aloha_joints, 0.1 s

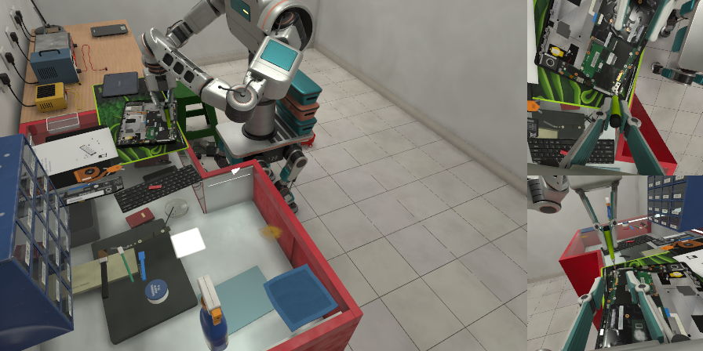R joints 49 26 -66 99 -96 38 -55, 521 111 898, 10 95 -30, 99 -10 3, 42. L joints 66 39 -53 106 134 -149 -154, 532 250 922, 0 0 -100, -100 3 0, 13. Torso joints 267. Camera 670 1339 1595, -33 -65 -68, -90 43 3
[1.145, 0.673, -0.925, 1.847, 2.345, -2.599, -2.683, 0.09, 0.859, 0.452, -1.146, 1.724, -1.678, 0.659, -0.959, 0.29, 0.267]

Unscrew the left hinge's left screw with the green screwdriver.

[1.130, 0.669, -0.919, 1.845, 2.329, -2.598, -2.691, 0.00, 0.858, 0.451, -1.146, 1.722, -1.676, 0.660, -0.962, 0.29, 0.267]
